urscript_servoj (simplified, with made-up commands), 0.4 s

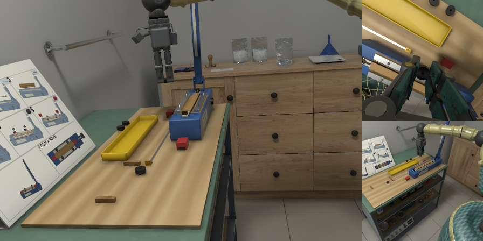R joints 125 26 57 75 124 84 12, 871 -149 164, 0 0 -100, 44 -90 0, 21. Torso joints 423. Base. Camera 331 887 353, 42 -87 -28, -91 -41 -10
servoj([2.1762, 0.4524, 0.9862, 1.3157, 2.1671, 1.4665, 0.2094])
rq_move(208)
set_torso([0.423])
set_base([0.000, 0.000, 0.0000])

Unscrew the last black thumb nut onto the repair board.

servoj([2.1140, 0.4636, 0.9386, 1.3642, 2.1279, 1.3526, 0.3447])
rq_move(226)
set_base([0.000, 0.000, 0.0001])
